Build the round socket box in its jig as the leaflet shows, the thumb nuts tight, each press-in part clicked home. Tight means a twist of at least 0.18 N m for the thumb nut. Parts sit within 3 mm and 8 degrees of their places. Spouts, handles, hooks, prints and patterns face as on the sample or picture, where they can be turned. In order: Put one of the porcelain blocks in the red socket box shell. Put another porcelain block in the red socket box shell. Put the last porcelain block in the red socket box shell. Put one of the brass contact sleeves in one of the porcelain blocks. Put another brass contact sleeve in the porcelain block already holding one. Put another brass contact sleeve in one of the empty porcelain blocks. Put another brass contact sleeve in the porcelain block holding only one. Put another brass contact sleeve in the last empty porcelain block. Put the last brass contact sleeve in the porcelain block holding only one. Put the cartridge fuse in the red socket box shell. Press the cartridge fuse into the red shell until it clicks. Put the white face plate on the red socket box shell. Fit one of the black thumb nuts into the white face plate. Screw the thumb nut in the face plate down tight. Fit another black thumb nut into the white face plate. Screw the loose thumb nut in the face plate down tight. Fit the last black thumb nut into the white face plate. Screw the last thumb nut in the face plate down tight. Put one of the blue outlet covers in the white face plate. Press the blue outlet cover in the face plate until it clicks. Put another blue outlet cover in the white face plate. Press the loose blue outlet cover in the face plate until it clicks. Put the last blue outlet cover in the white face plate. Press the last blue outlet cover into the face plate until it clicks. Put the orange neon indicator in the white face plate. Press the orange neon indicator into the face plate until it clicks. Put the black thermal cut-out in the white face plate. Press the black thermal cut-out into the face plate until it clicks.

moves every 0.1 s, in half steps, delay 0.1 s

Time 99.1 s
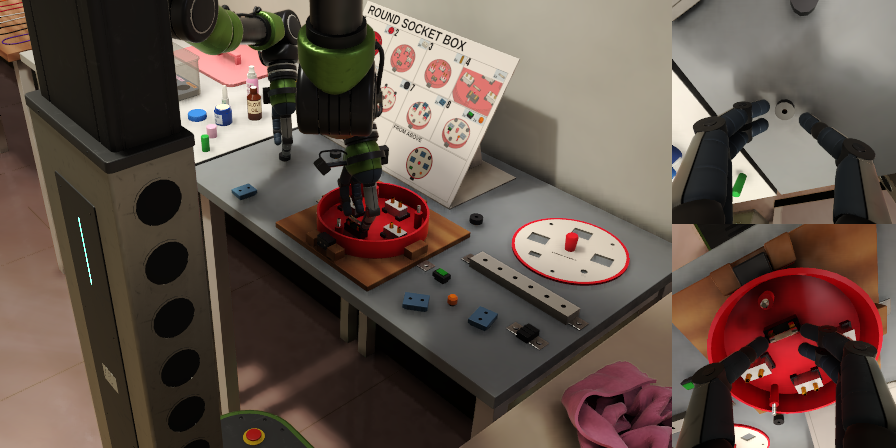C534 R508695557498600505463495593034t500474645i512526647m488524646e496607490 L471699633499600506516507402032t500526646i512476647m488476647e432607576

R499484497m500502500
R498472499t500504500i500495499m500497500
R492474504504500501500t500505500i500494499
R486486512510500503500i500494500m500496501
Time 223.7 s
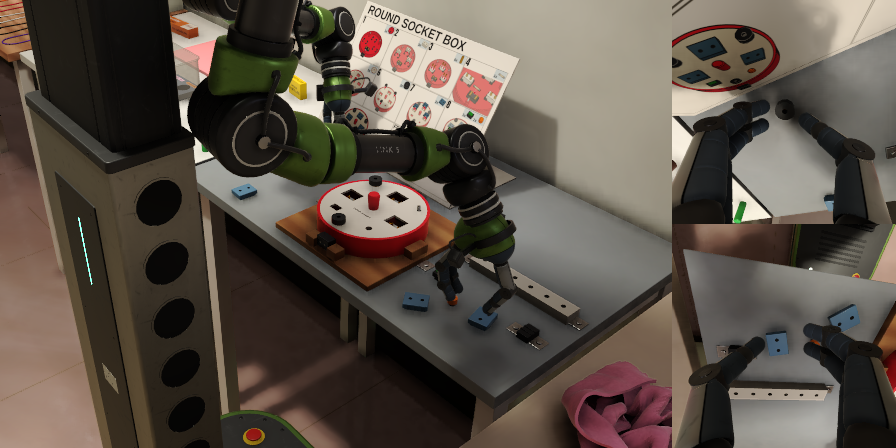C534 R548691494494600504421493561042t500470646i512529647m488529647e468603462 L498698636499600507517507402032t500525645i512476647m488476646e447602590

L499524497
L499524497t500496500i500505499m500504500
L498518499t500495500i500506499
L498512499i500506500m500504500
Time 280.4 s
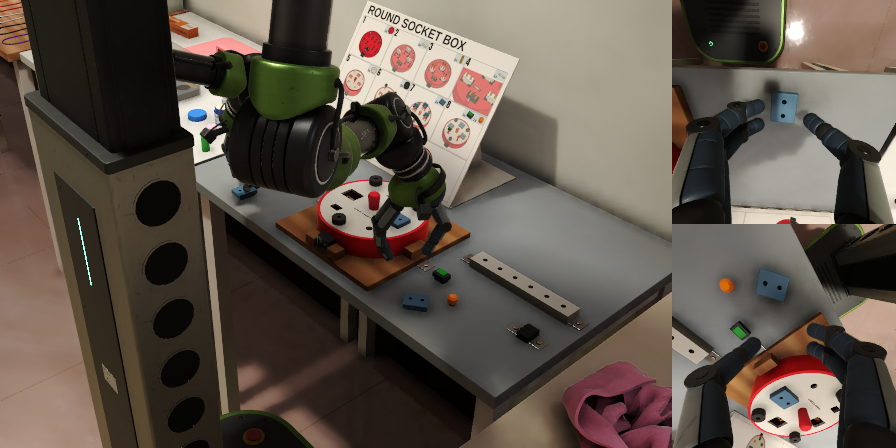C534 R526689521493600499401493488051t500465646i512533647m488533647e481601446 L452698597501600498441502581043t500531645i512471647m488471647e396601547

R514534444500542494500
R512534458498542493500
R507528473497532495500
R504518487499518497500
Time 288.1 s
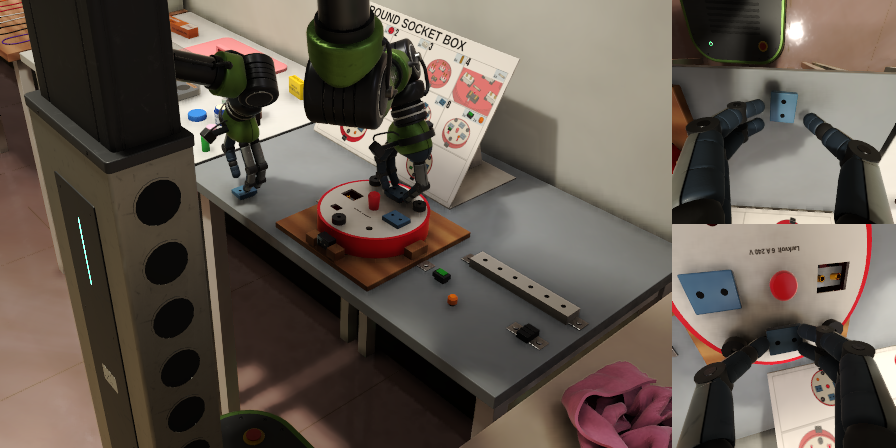C534 R526689571489598518439479576031t500476645i512523646m488523647e500606495 L452698597501600498441502581043t500531645i512471647m488471647e396601547

Rt500510497i500493498
hold
hold
R499500497
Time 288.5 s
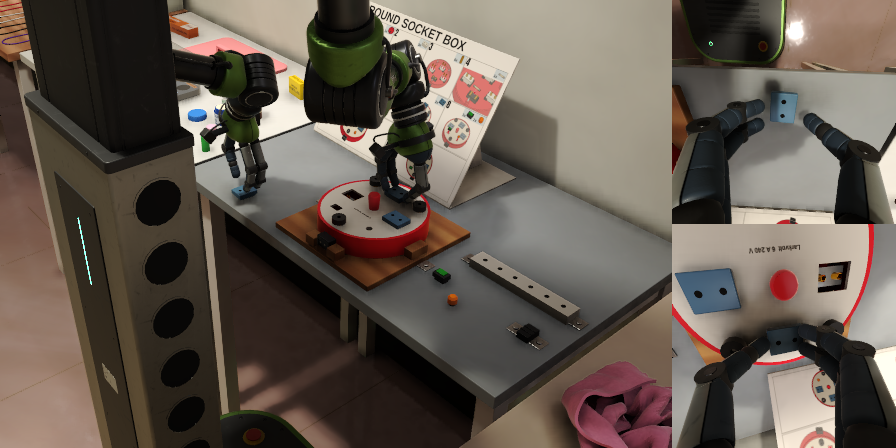C534 R526689571489598518439479576030t500476645i512524647m488523647e500606495 L452698597501600498441502581043t500531645i512471647m488471647e396601547

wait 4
Rt500505499i500496499m500495499
Rt500501500i500499500m500499500
Rt500499500i500501500m500501500
Rt500497500i500503500m500503500
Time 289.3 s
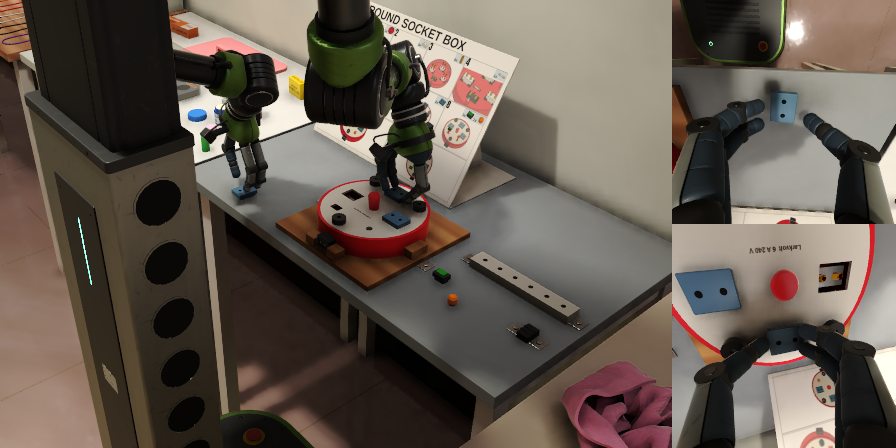C534 R526690571489598518439479576031t500476645i512524647m488524647e500606495 L452698597501600498441502581043t500531645i512471647m488471647e396601547

Rt500496500i500504500m500504500
Rt500494500i500506500m500506500
Rt500493500i500504500
Rt500493501
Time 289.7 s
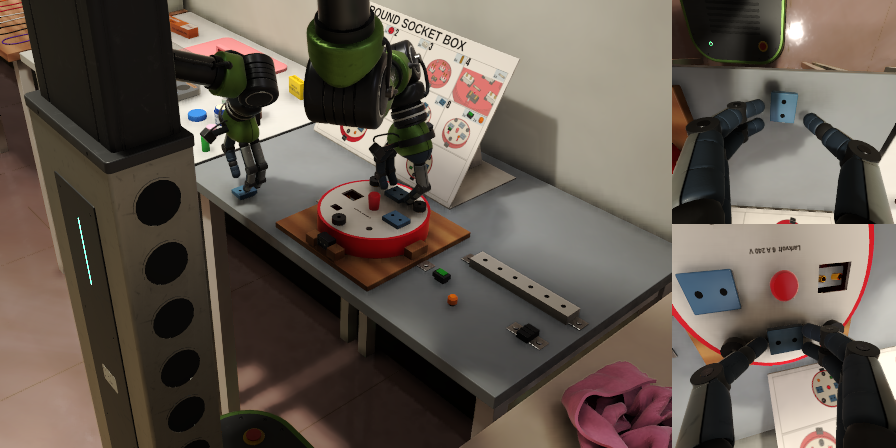C534 R526689571489598518439479576040t500472645i512529647m488528647e500606495 L452698597501600498441502581043t500531645i512471647m488471647e396601547

Rt500494501
Rt500494501
R501494496t500494501
R501482496
R497474501498500499500t500503500i500494499m500494499
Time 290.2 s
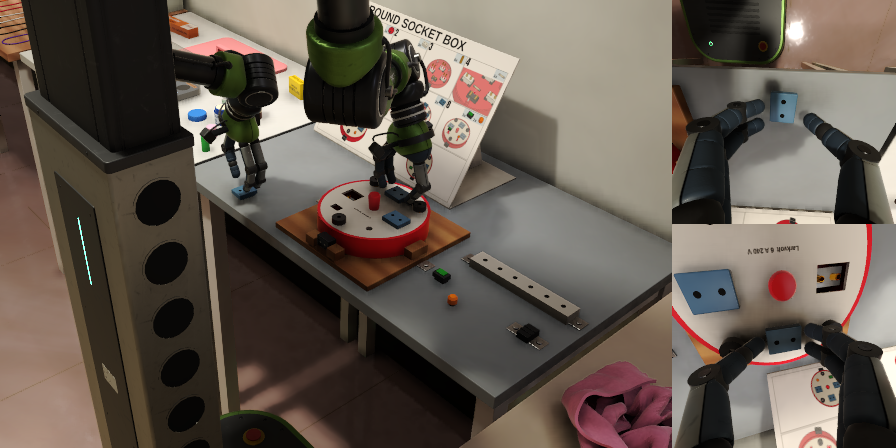C534 R526689572489598518439479576044t500469645i512530647m488530647e500606495 L452698597501600498441502581043t500531645i512471647m488471647e396601547

R490480511494500498500i500494500
R482488522492500498500t500511500
R479496527490500497500t500505500i500495500m500495500
R481498525490498497500t500505500i500496500
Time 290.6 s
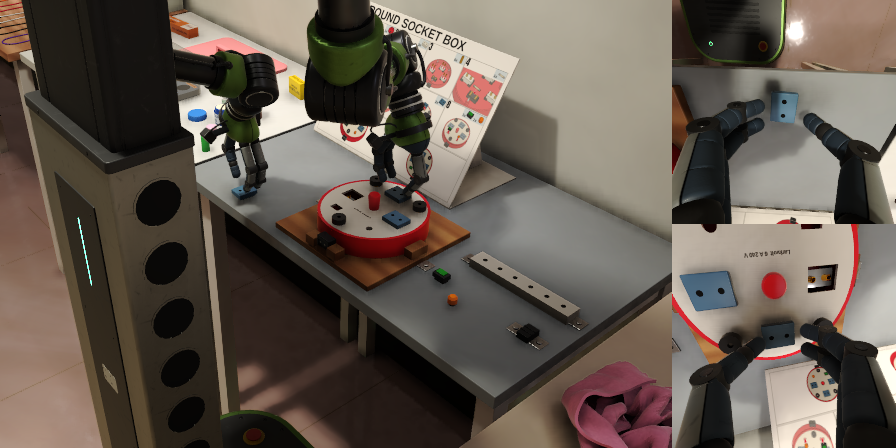C534 R525686573490598515438482577036t500472646i512525647m488525646e500606497 L452698597501600498441502581043t500531645i512471647m488471647e396601547

R489502515t500503499i500496499
Rt500502500i500498500
R499504497t500504499i500498500m500498500
R501506496t500501500i500500501m500499500
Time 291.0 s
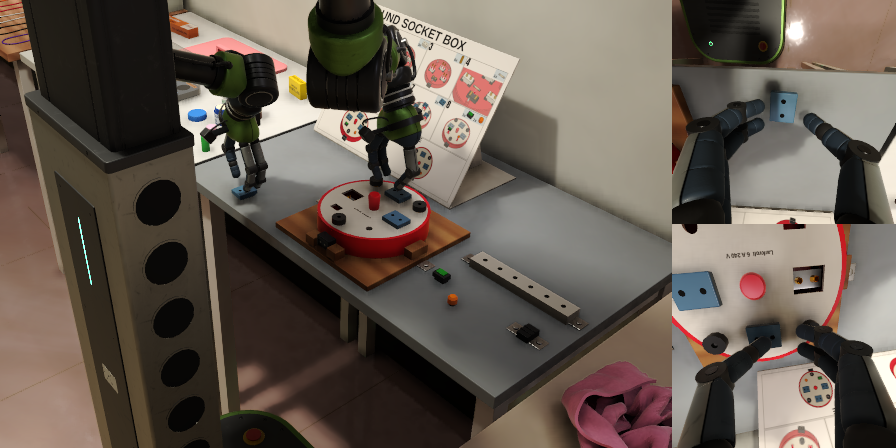C534 R523686577491599511438486577027t500477645i512521646m488522646e500604503 L452698597501600498441502581043t500531645i512471647m488471647e396601547

R501510496
R501510498
R499512497t500499500
R499512497i500500499
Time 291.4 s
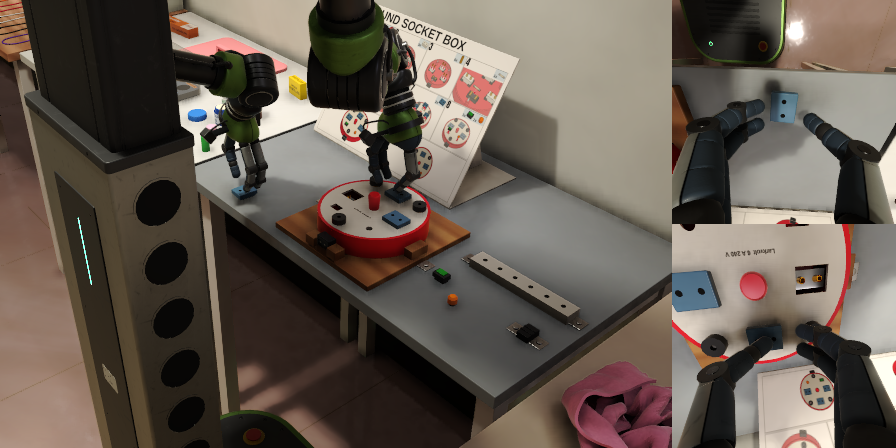C534 R523688576491599511438486577025t500479645i512521647m488521646e500604503 L452698597501600498441502581043t500531645i512471647m488471647e396601547

R499516497t500498501
R499520497
R499522497t500497502
R499524497
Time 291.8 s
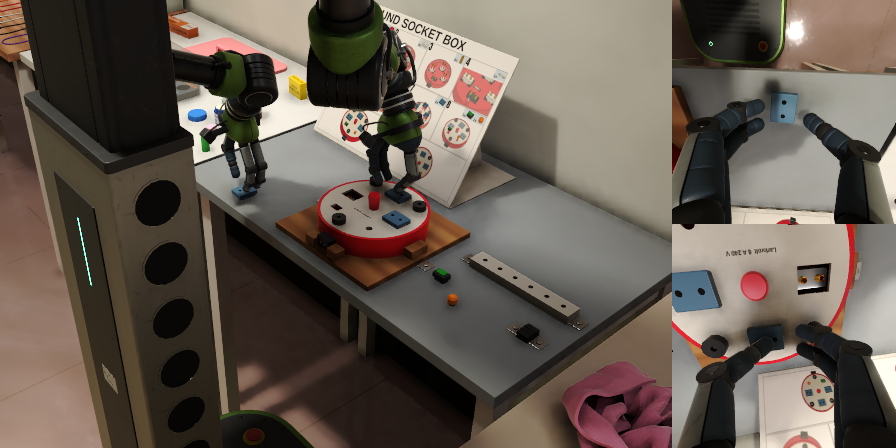C534 R523688576492599510438487577024t500480644i512521646m488521646e500604504 L452698597501600498441502581043t500531645i512471647m488471647e396601547

Rt500495503
hold
Rt500493504
Rt500492504
Rt500491505
R497518501t500490505 L500504500500498500500
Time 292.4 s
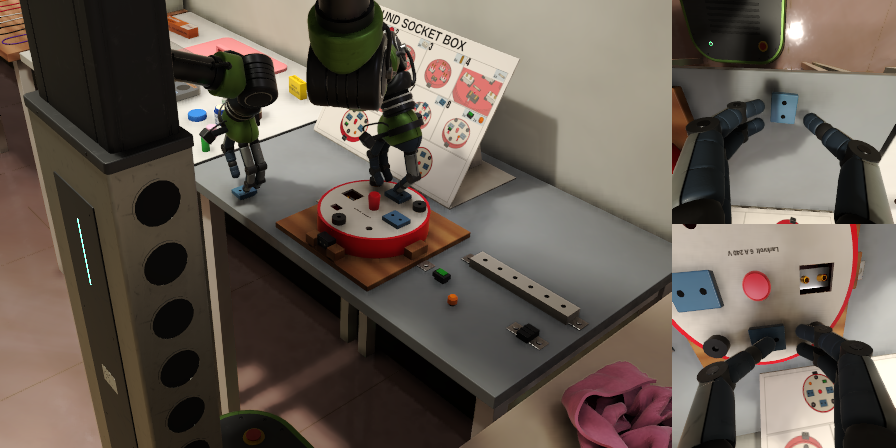C534 R523688576493599510438488577022t500482643i512521646m488521646e500604504 L452698597502600498441502581043t500531645i512471647m488471647e396601547

R496510501t500489505 L500514500
R496502501t500489505 L501520498
R498496499t500490504 L501524498
R499488497t500491503 L501520498t500496500i500505500m500505500
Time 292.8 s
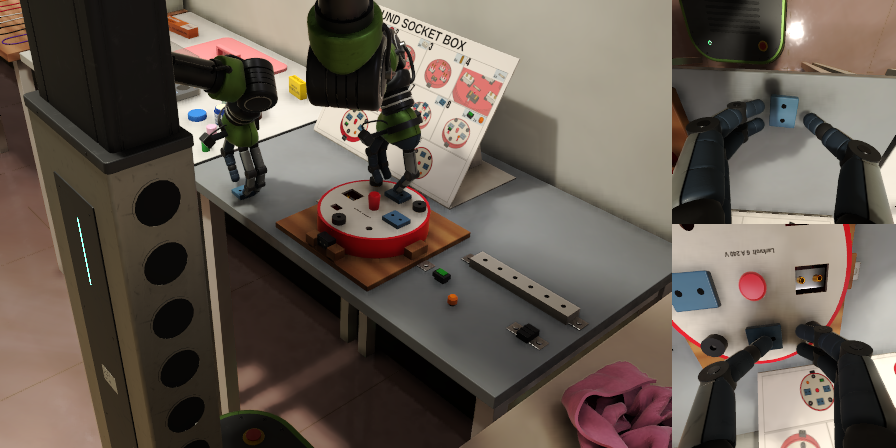C534 R523687577492599510437487577026t500478647i512521646m488521646e500604504 L452701597502600498440502580043t500531645i512471647m488471647e396602547

R501478496 L501514498
R504472482502494501500t500497500 L501506498t500496500i500505500m500505500
R514476456500480500500t500505497 Lt500496500i500505500m500505500
R521486429499468497500t500508497i500499500m500499500 Lt500496500i500505500m500505500
